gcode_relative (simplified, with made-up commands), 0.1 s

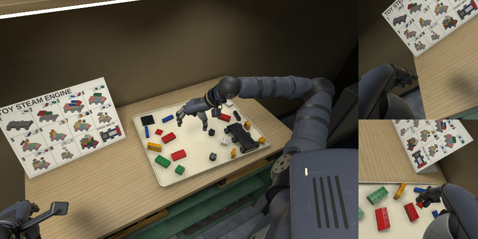R 433 -359 200, 0 0 -100, 98 19 0, 84, tips 15 -3 124, 24 97 126, 6 97 125, -10 40 66, -22 39 60. L 588 181 259, 0 0 -100, -90 44 0, 96, tips 15 12 123, 21 -106 124, 4 -106 125, -13 -107 122, -28 -104 102. Base. Camera 216 192 818, 32 -63 -71, -89 -46 2

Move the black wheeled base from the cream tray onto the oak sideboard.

T1 G91 G1 X-4.2 Y-3.7 Z-3.1 A-0.1 B-0.1 C0.9 S83.8
T2 G91 G1 X0.5 Y-1.7 Z-0.3 A0.0 B0.0 C-1.3 S96.0
